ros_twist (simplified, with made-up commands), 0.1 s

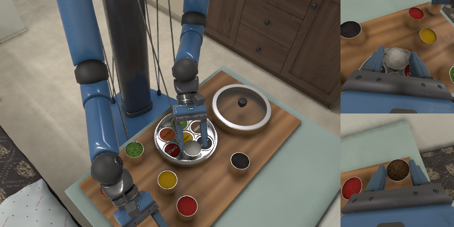R 730 -289 851, 80 18 -58, 22 -98 0, 56. L 534 -65 859, 73 -26 -64, -34 -94 -1, 61. Camera 897 -353 1613, -53 30 -80, 48 88 1

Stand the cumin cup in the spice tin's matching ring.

right_twist: {linear: {x: -0.093, y: 0.095, z: 0.104}, angular: {x: -0.02, y: -0.03, z: 0.17}}
right_gripper: {position: 0.044}
left_twist: {linear: {x: 0.077, y: 0.094, z: 0.125}, angular: {x: -0.02, y: -0.04, z: 0.26}}
left_gripper: {position: 0.078}
